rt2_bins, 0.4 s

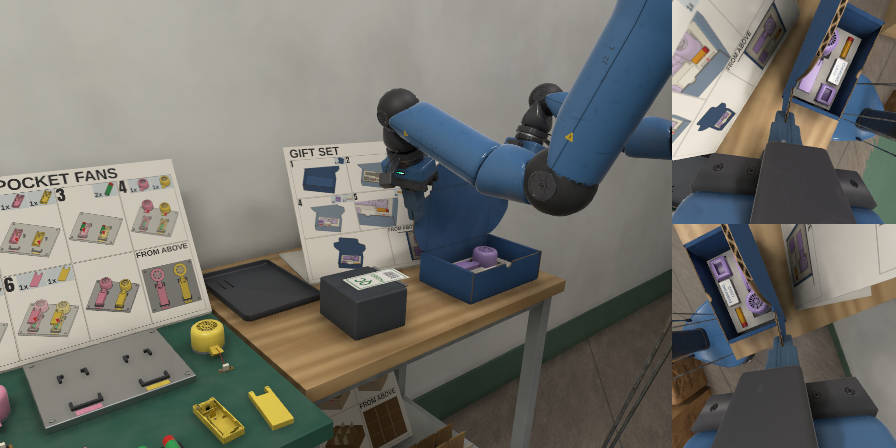R 578 -67 163, 3 37 -93, 100 -7 1, 2. L 540 220 163, 13 -35 -93, -94 -34 -1, 2. Base. Camera -278 865 468, 83 -47 -31, -49 -87 2

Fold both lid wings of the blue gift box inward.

0 112 132 127 132 124 48 255 114 120 127 126 123 208 255 128 128 128
